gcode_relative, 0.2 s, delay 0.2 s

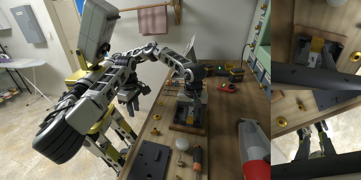R 294 -160 159, 0 0 -100, -22 -97 0, 30. L 520 -74 84, 0 -4 -100, -100 8 0, 27. Base. Camera 491 -573 539, -33 79 -52, 94 31 -14

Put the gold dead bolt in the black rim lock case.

T2 G91 G1 X0.2 Y-0.2 Z-4.9 A0.0 B0.0 C0.0 S0.0
